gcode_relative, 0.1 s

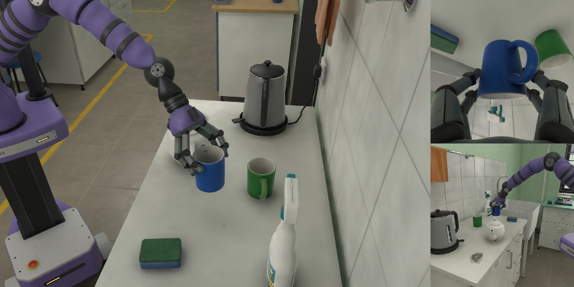R 686 382 168, 66 10 -75, -15 99 0, 67, tips 19 -43 146, 18 41 146, -18 41 146, -18 -42 146. Camera 1261 -16 724, -66 48 -58, 60 80 -1

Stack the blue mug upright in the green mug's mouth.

G91 G1 X3.9 Y21.7 Z5.3 A-0.2 B0.0 C3.7 S52.9
